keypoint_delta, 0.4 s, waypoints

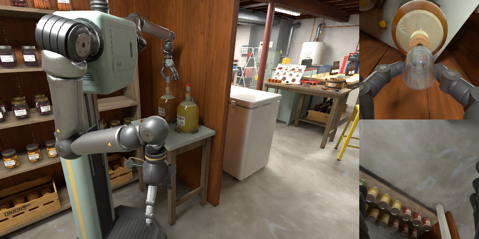R -64 441 475, 0 100 0, 18 0 98, 126, tips 0 -75 145, 23 74 147, 0 74 147, -23 74 147. L -89 233 1568, -1 100 -3, -91 0 42, 30, tips 0 24 144, 23 -79 144, 0 -23 146, -23 -79 144. Base. Camera 586, 0 35 94, 100 -1 0

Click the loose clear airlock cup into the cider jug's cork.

R500500500500500499500500499 L500523500513501495486501507t500468484i500502501m500549469r500502501 B500500500
